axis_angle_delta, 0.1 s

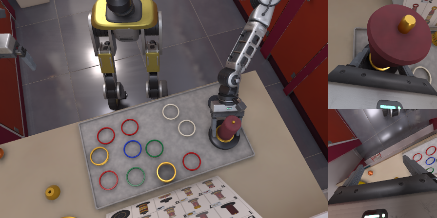R 360 -299 1091, 0 0 -100, 0 100 0, 110. L 520 386 860, 71 1 -70, 2 -100 0, 77. Base. Camera 794 137 1738, -39 2 -92, 4 100 1

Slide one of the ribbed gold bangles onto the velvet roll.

right position: 0.0 0.0 0.0
left position: 0.0 0.0 0.0; gripper: 7.7
base: 0.0 0.0 0.0
